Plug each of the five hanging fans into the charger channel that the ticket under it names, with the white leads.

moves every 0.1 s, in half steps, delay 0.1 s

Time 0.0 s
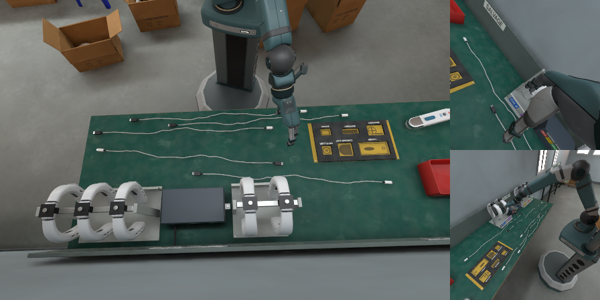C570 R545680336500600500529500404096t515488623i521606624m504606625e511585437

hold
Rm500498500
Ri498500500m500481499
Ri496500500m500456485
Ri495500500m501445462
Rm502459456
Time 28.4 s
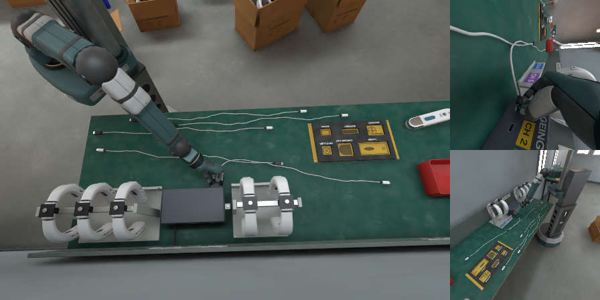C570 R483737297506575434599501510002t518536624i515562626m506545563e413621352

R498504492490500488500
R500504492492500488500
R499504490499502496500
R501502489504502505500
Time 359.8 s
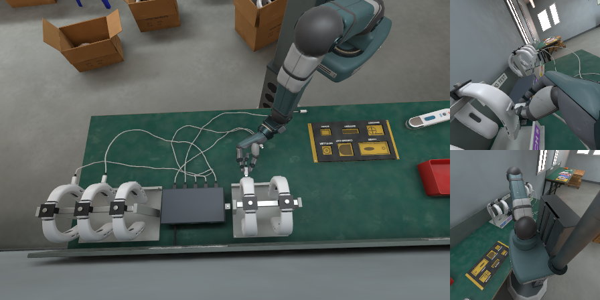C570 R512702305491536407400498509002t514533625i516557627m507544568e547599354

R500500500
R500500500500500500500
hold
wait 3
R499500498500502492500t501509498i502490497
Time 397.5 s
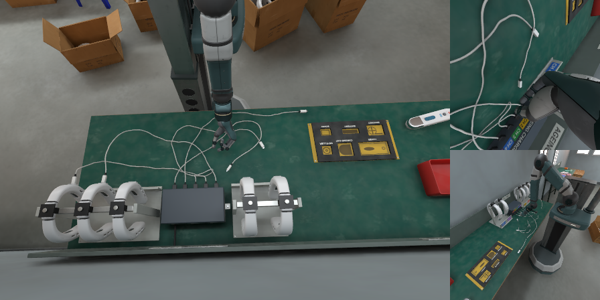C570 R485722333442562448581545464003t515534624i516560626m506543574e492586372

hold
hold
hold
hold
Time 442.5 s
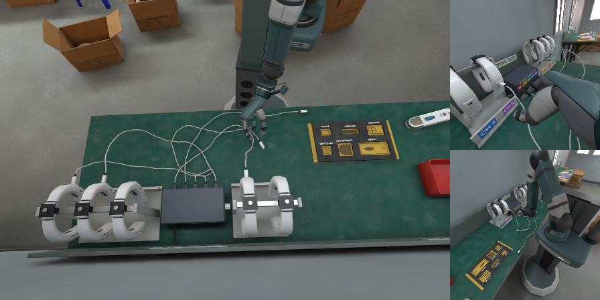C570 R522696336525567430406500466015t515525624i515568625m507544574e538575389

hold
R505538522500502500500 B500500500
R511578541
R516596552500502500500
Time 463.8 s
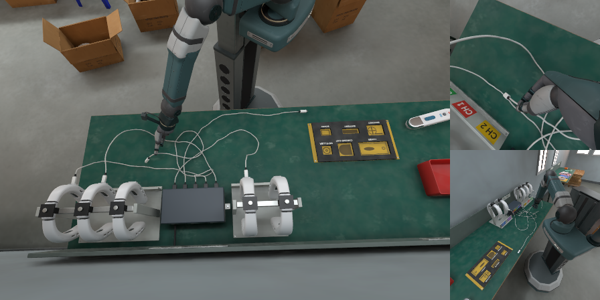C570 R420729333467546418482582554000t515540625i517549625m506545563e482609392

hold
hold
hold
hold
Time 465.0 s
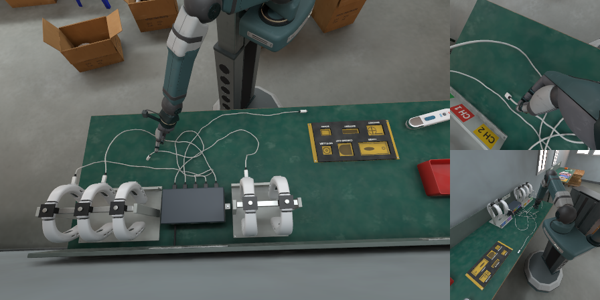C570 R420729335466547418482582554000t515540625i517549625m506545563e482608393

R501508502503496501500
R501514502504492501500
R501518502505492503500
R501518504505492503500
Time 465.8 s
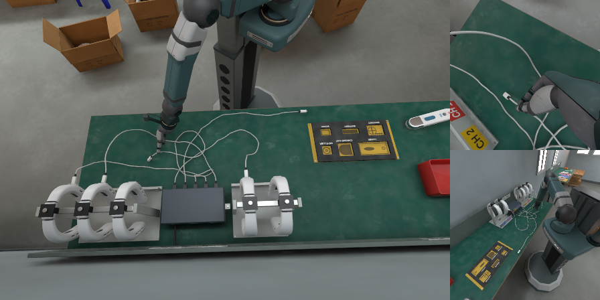C570 R420736335474551418474578557000t515540625i517549625m506545563e481613392

R501516504505492503500
R501518502505490503500
R501518502505490503500
R501516504504492501500
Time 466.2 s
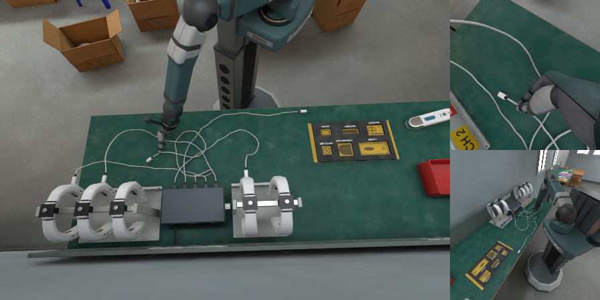C570 R421739336478553418470576557000t515540625i517549625m506545563e480615392

R501510502t502513495i502490496m500499502
R501504502502498499500t501501498i500503499m500500506
Rt500493499i498511500m500499510
Rt500491499i498513500m500499509
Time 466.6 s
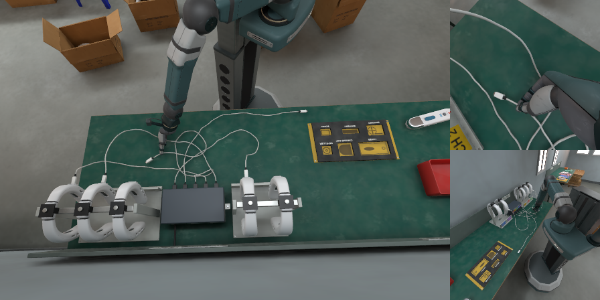C570 R421741336480555419467574558000t515540625i517550625m506544565e479617392

R500500500i498511501
Rt500496500i499505501m500500502
hold
hold
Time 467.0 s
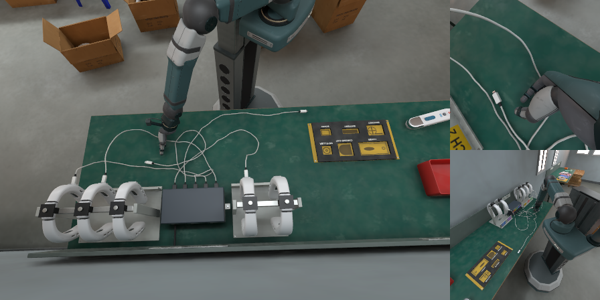C570 R421741336481555419467574558007t515531624i515563626m506543574e479617392

hold
Ri500499500
R502498506
R504498513500502500500
R503498518
R504496520
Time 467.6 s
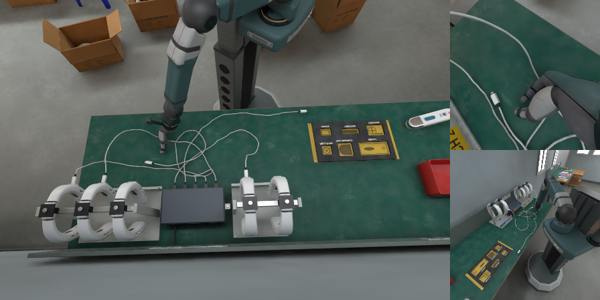C570 R421741338480555419468574559007t515531624i515562626m506543574e479616392

R504486520498502501500
R504478520
R506470519500502500500
R505464517500502500500
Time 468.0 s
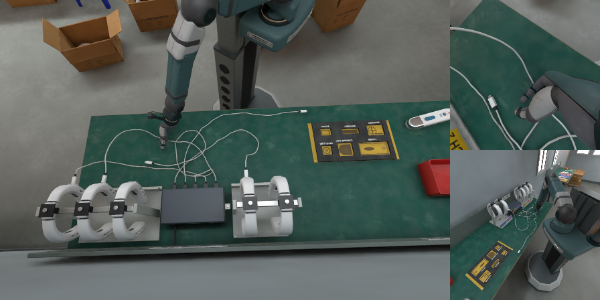C570 R422737343478555419468574559007t515531624i515562626m506543574e479611395

R505462515
R504466513500502500500
R502478508
hold
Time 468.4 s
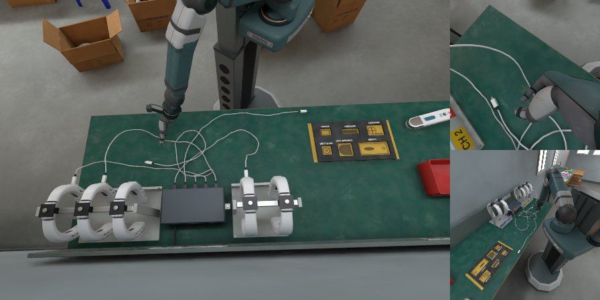C570 R423730346477554419469574559007t515531624i515562626m506543574e481604397

hold
R500500500
R500498500502498499500t500498500i500502500
R497494499506486505500
R494490495508474512500t500499500
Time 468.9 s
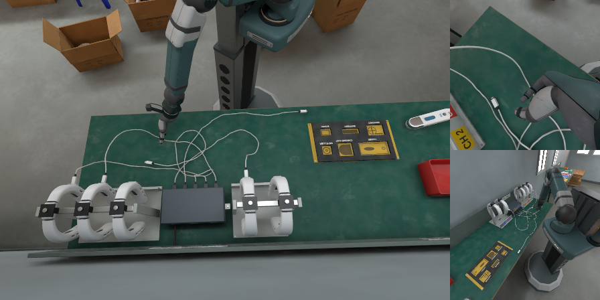C570 R423730345479555420468574559008t515530624i515562626m506544574e481604397

R494488494509468516500
R494488494511468515500
R494486494511468515500
R495486491511468515500
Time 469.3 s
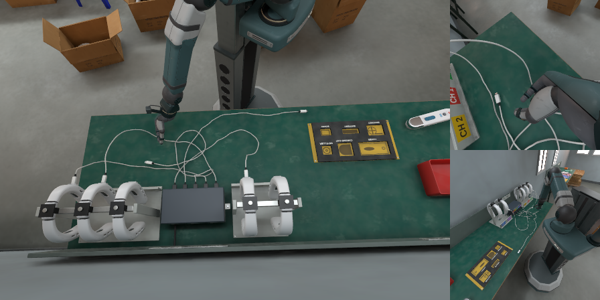C570 R422728344490560421447565555009t515530624i515563626m506544575e481603398

R495488491513468515500
R495488491514468517500
R496488493512468517500
R496490493512470517500
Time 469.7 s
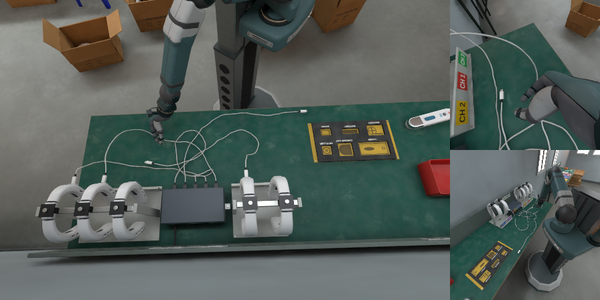C570 R422725343501567426428552546009t515530624i515563626m506544575e481602398

R495490491514470517500
R495490491514470517500
R497492490514470517500
R497494490514470517500
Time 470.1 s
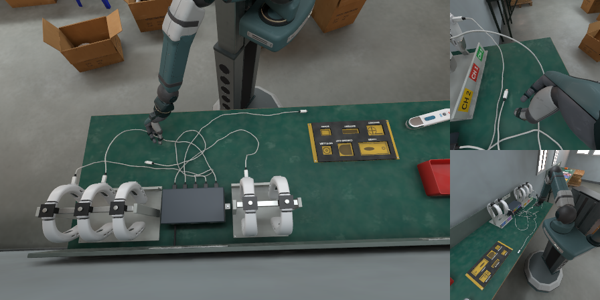C570 R421723341509574433413539532009t515530624i515563626m506544575e481601398

R497494490514470517500
R497494490514470517500
R496494489512470519500
R498496488512470519500
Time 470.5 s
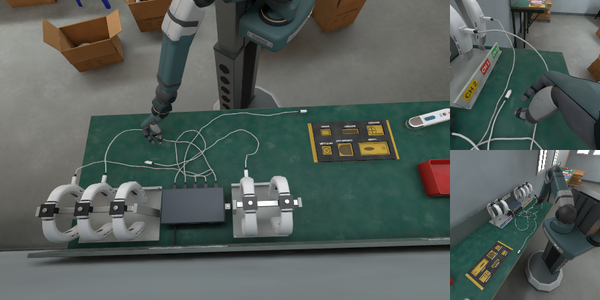C570 R420723340513581443405527517009t515530624i515563626m506544575e481601398

R499498490514470519500
R499498490514470519500
R497498490514472519500
R499498490514472519500
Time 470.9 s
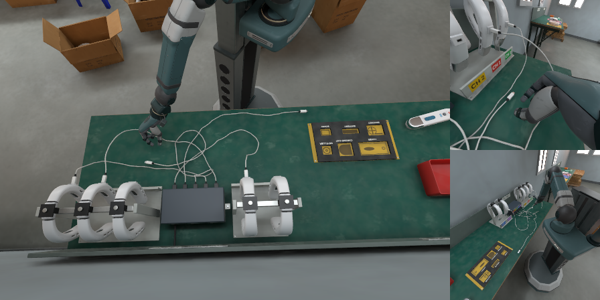C570 R420722338512589455401511494009t515530624i515563626m506544575e481602397

R499498490514472519500
R499498490514472519500
R499500490515472521500
R501502489515472521500
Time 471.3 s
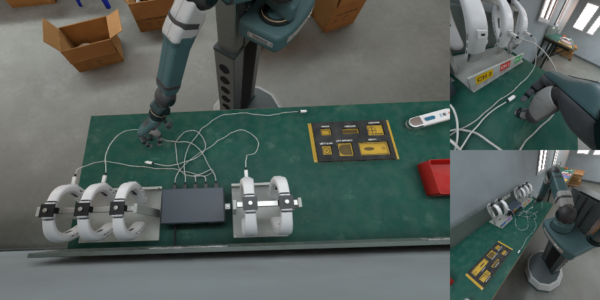C570 R419722337508594466403500477009t515530624i515563626m506544575e482602397

R501502489515472521500
R501500489515472521500
R501500489515472521500
R501502489515474521500
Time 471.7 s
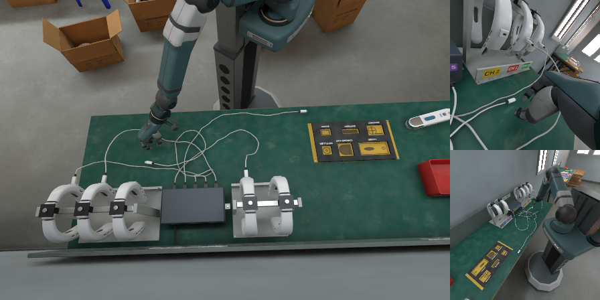C570 R419723335499598479412489454009t515530624i515563626m506544575e482603395

R499502490515474521500
R499502490515474521500
R501504489515474522500
R503506491515474522500
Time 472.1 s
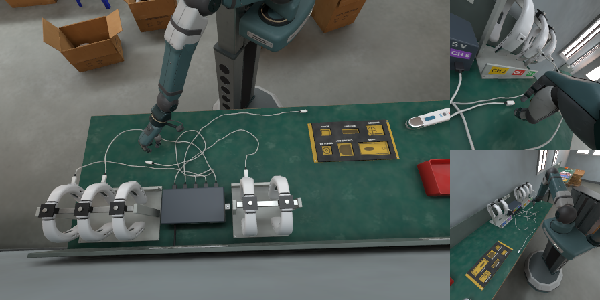C570 R418723333487598488425482436009t515530624i515563626m506544575e483605394

R501506491515474522500
R501504489515474522500
R501506489515474522500
R501506489515476522500
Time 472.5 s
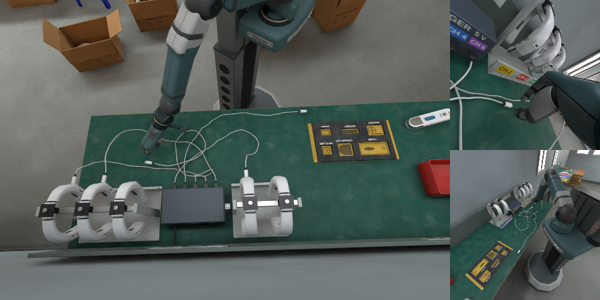C570 R418724332474596495440480423009t515530624i515563626m506544575e483606392

R501508489515476522500
R501510489516476524500
R501512489516476524500
R499512490518476524500
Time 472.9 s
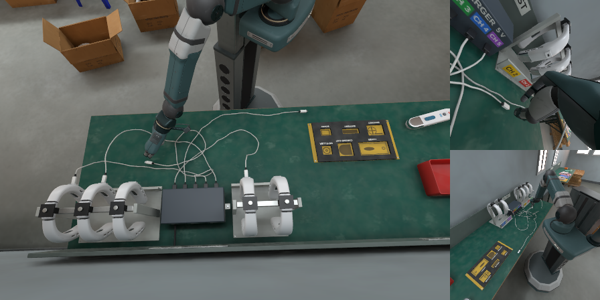C570 R417726330458591500459481411009t515530624i515563626m506544575e484609390

R499516490518476524500
R498520488518476524500
R498530486517478522500
R497540484517478522500
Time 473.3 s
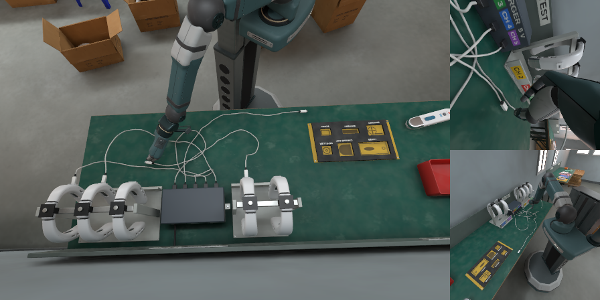C570 R416729327441581502481489403009t515530624i515563626m506544575e484615388

R496546480518476524500
R497544482517478522500
R497526490510486513500
R499508496
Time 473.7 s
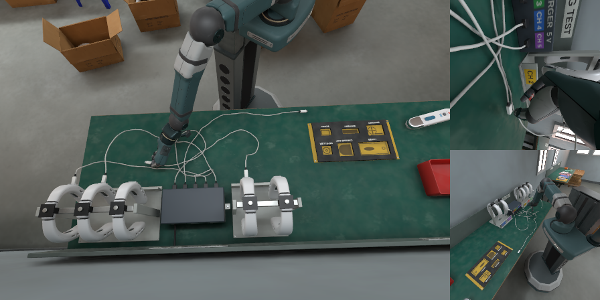C570 R414738324429570502497500400009t515530624i515563626m506544575e483625385

hold
hold
R490510503500502500500
R478520505
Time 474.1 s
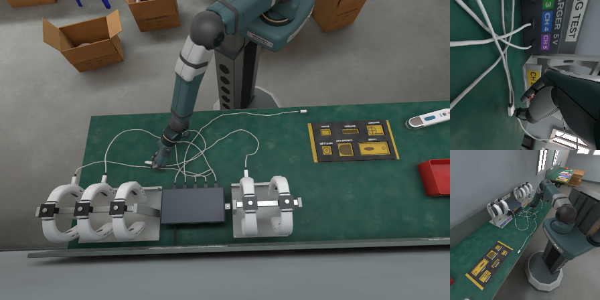C570 R414738323428570501498500400009t515530624i515563626m506544575e483626386

R476526505500504500500
R480522504
R490518503
R496516501
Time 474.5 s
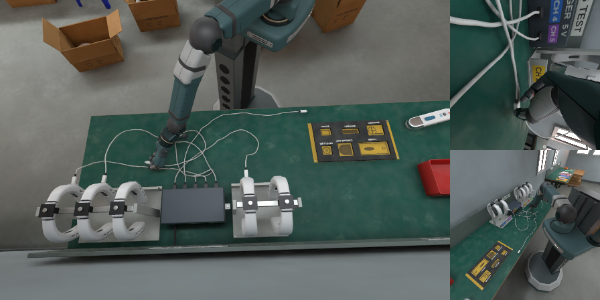C570 R410743324428570503496500400009t515530624i515563626m506544575e482631386

hold
R500504500
Rt500505500i500495500
hold
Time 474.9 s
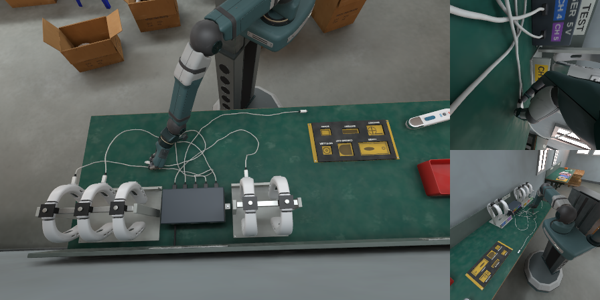C570 R409745324428569503496500400009t515530624i515563626m506544575e482633386

Rt500505500i501494500
Rt500504500i501493500
Rt500501500i500496499
Rt501508497i502489496m500500498
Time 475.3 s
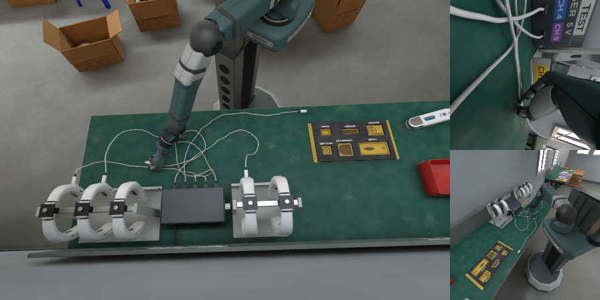C570 R410745324428569503496500400003t515534625i515559627m506544574e482633386

Rt502515495i503483493m500500497
Rt502520493i504479491m500500497
Rt502519493m500500497
Rm500500497
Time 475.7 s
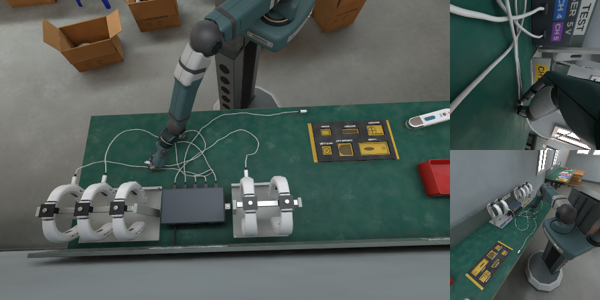C570 R409745324428569503496500400000t515535624i516558626m506544572e482633386

Rm500500497
Rm500500497
hold
Rt502514495i501484494m500500498
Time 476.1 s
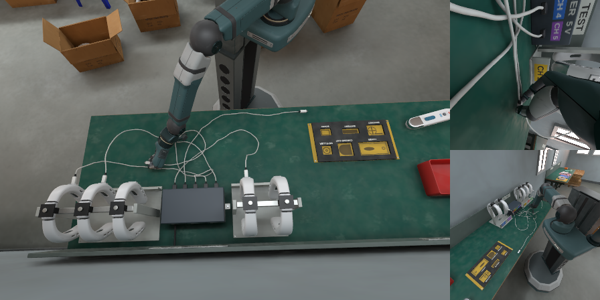C570 R409744324428569503496499400000t514536624i518558626m506544568e482633386

Rt501505499i500495499m500500501
Rt500499500i500501500
Rt500497500i501503500
Ri501503500
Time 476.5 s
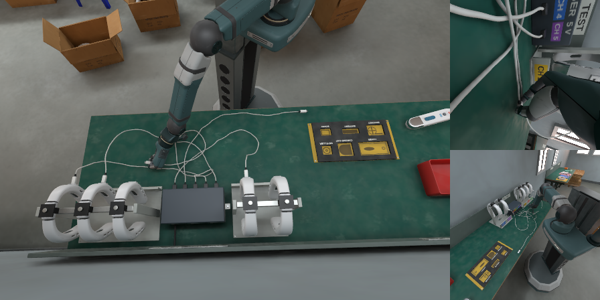C570 R409744324428569503496500400003t514534624i517559626m506544568e482633386

hold
hold
Ri500503501
Ri500504501
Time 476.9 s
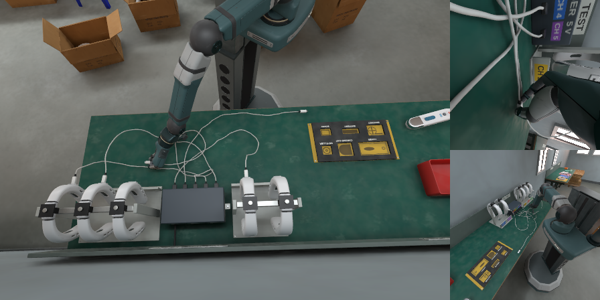C570 R409744324428569503496500400005t514532624i517559626m506544568e482633386

Ri501504500
R502508499t501505500i499496500m500500506
hold
Rt501500500i499500500
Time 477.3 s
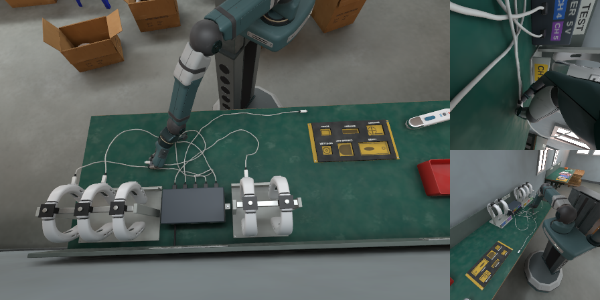C570 R409744324428569503496500400004t514533624i517559625m506544570e482633386

Rt501507498i501495497m500500501
Rt502515495i502488495m500500497
Rt502520493i503482493
Rt502517494i503482493m500500497
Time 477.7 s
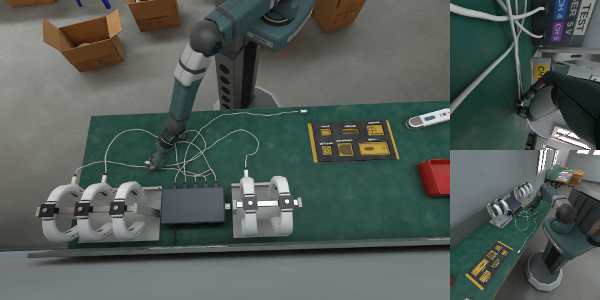C570 R409745324428569503496500400001t515535624i516558625m506544574e482633386

Rt502517494m500500497
Rm500500497
Ri503482493m500500497
hold
R501504504m500500497
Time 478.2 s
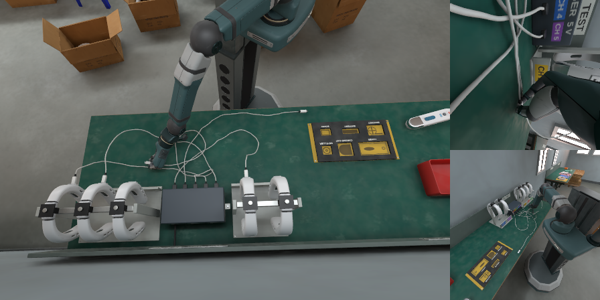C570 R409745324428569503496500400000t514536624i516558625m506544568e482633386

R501498504
R501490502
R500476500t501515495i503484494m500500497
R500464500t501509497i502490496
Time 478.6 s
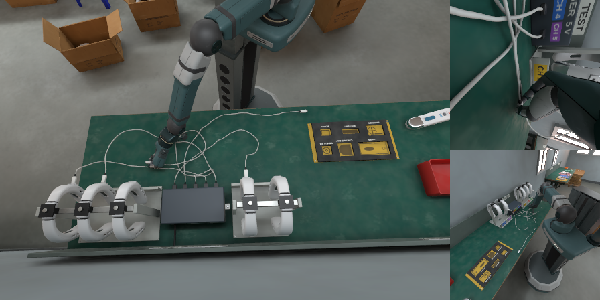C570 R409743324428569503496500400000t514535624i516558625m506544566e482632386

R503456503t500507498i501492497m500500497
R508450506t501507498m500501498
R520440517
R534432527
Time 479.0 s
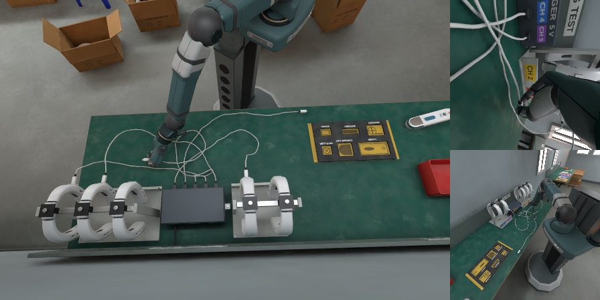C570 R411734325428569503496500400002t513535624i516558625m507545563e482623387

R544428532497500499500t501509497i501491497
R547428536t502511497i502489497
R547430538t502513496i502487496
R546428540499500498500t502515495i503485494
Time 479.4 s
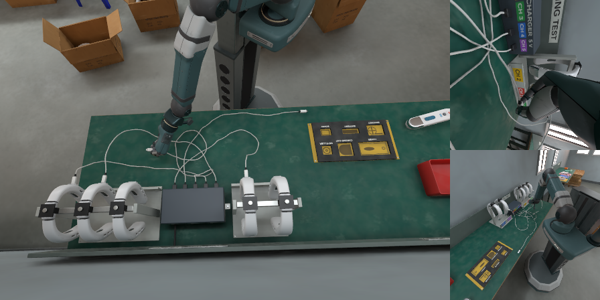C570 R422717333428570502496499400002t514535624i516558625m507545562e488600391

R546428540t502517494i503484493
R545428538t502519493i503482492
R547430538499500498500
R545434536t504519493
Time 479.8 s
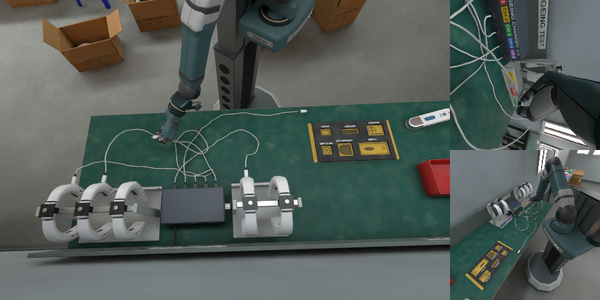C570 R432702341429570501496498400001t512535624i516557625m507545562e496584398

R526458523i503483493
R507484508
Rt504516495i503486495
R498500501t503510497i501491497
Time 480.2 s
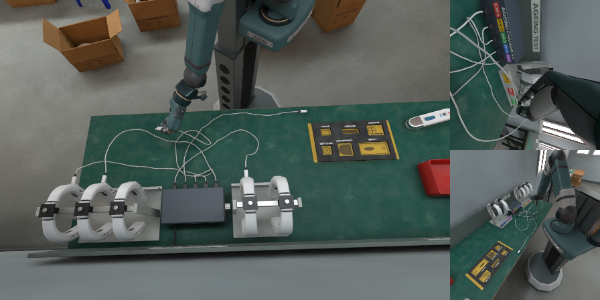C570 R435696343429571501496498400001t513535624i516557625m507545562e499578401

Rt503508498i501493498
hold
Rt502508498
hold
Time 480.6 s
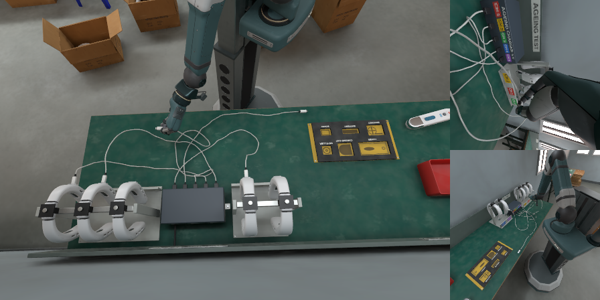C570 R435696344429571501496498400002t514535624i516558625m507545562e499578401

hold
R489514491
R469534476t501507498i501493498
R456550466t501506498i501494498m500500501
R451554463501500502500i501493498
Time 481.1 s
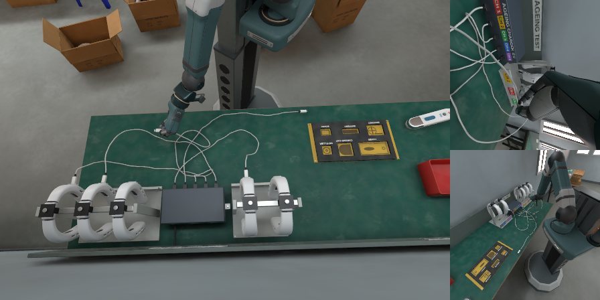C570 R431701341429571501496498400002t514535624i516558625m507545562e495585397

R453552464501500502500t501508498i501492497
R455550464t501509498i501491497
R455552462t502511497i502490496
R455552462501500502500t502512496i502489496
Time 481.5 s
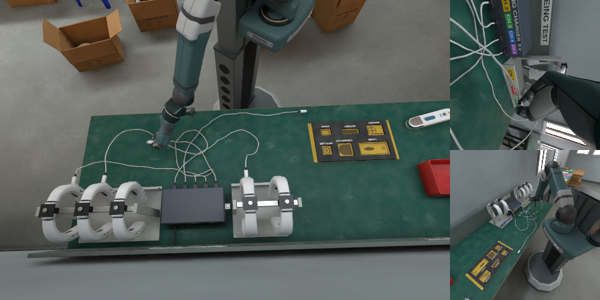C570 R421712333429570502496499400002t514534624i516558625m507545563e488599392

R455552464t502513496i502488496
R455550464
R460550466503500501500
R468548470t502512496
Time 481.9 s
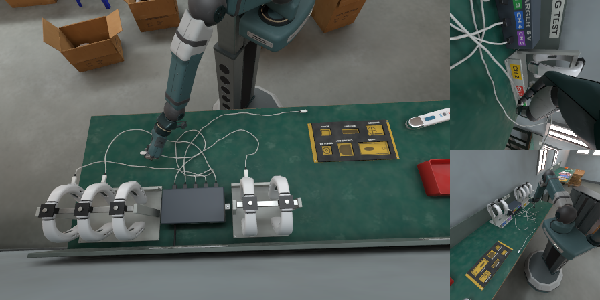C570 R411723326428570503495499400002t514535624i516558625m507545563e484614388

R476546476
R484540482
R488538487
R490538488t501510497i501490496
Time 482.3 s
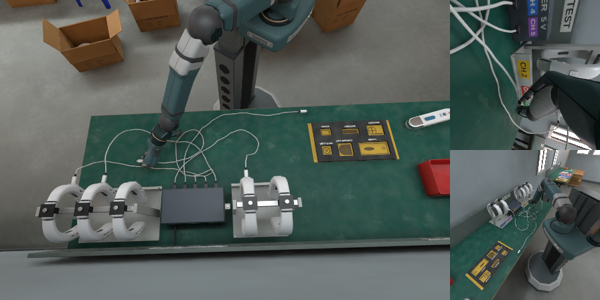C570 R406731321428570503496500400001t514535624i516558625m507545563e482623387

R493536492t501506499i501494498
R496530493t501504499i500495498
R498524494m500499501
R499520498t502506498
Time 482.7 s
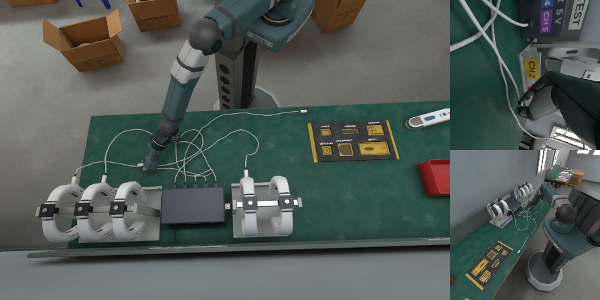C570 R404739320428570503496500400002t513534624i516558625m507545563e481632387

R502514499m500499502
hold
hold
R500500500500500500500
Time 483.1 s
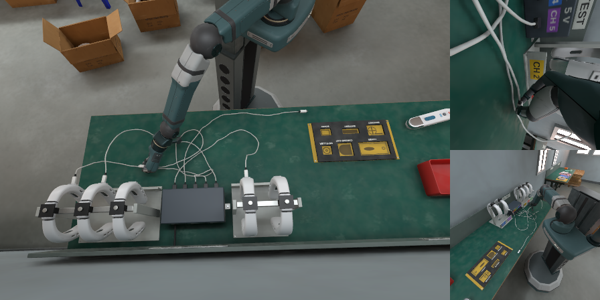C570 R404742319428569503496500400002t514534624i516558625m507544565e482636386

hold
Rt500506498i501494498
R501502502m500501500
R501504502m500501499
R501506502i501494498
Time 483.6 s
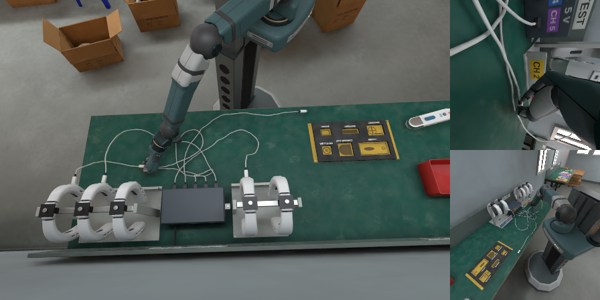C570 R404742319428569503496500400002t513534624i516558625m507544565e481636386

R501506502
R501506502
R500504500t501505499i501496499
R500502500t500501500i500499500
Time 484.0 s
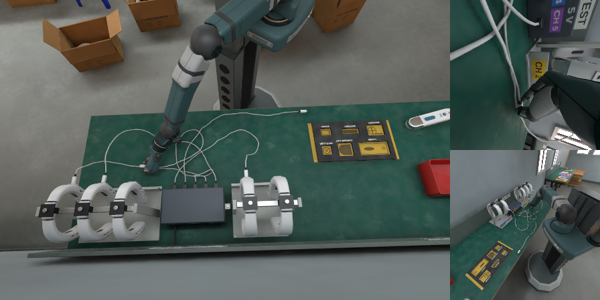C570 R404744320428569503496500400002t513534624i516558625m507545564e481637386

Rt500499500i500501500
R500502500
R500504500t502502500i500499500m499499510
Rt503507499i501495499m500499508
